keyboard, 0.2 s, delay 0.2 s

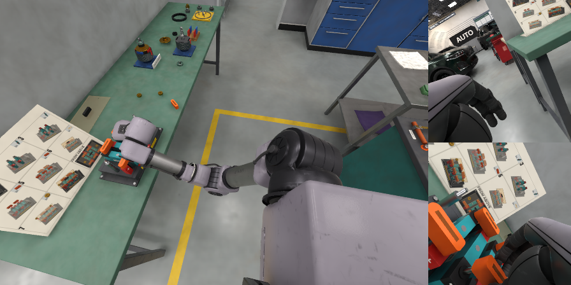R -350 577 368, -9 91 41, -98 -15 12, 15, tips 14 32 124, 22 61 125, 5 61 125, -12 43 56, -28 40 51. L -120 730 -325, -27 94 19, 95 29 -9, 42, tips 15 -18 124, 23 -75 125, 5 -75 125, -13 -76 122, -34 -76 109. Base. Camera 1527, 0 86 52, 100 0 0

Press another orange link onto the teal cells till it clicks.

R> d1 f7 w1 x14
